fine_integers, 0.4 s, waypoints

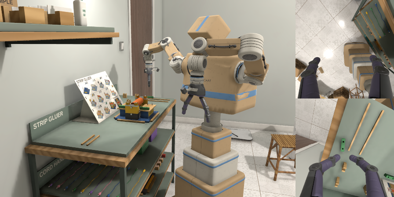R -65 -736 936, 0 1 -100, 57 82 1, 23, tips 0 -20 146, 0 20 146. L 391 219 995, 0 0 -100, 0 -100 0, 126, tips 0 75 146, 0 -74 147. Base. Camera 1231 992 1354, -58 -78 -24, -80 60 -1
-6455,-73615,93556,9377,29961,97,2286,0,-1985,14561,0,1960,14647,39095,21914,99528,31412,8,-30,12610,0,7456,14602,0,-7402,14657,0,0,0

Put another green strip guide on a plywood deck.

-7372,-74179,90756,10065,29775,-17,2300,0,-1913,14557,0,1970,14642,39121,21872,99499,31406,14,-20,12610,0,7456,14602,0,-7402,14656,-95,-47,-10
